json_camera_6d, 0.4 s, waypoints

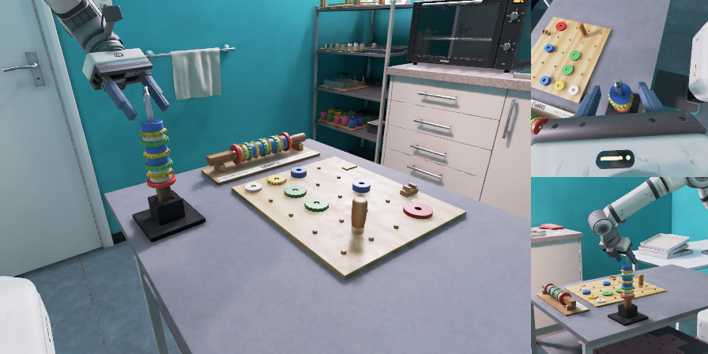R -223 -130 644, 59 80 -8, -58 36 -73, 63. Base. Camera 389, -4 -91 -42
{"arm": {"position": [-0.223, -0.130, 0.644], "rotation": [0.556, -0.480, -0.679, -0.581, 0.359, -0.730], "gripper": 0.063}, "base": [0.000, 0.000, 0.000]}

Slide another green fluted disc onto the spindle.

{"arm": {"position": [-0.171, -0.162, 0.606], "rotation": [0.553, -0.484, -0.678, -0.581, 0.359, -0.730], "gripper": 0.063}, "base": [0.000, 0.000, 0.001]}
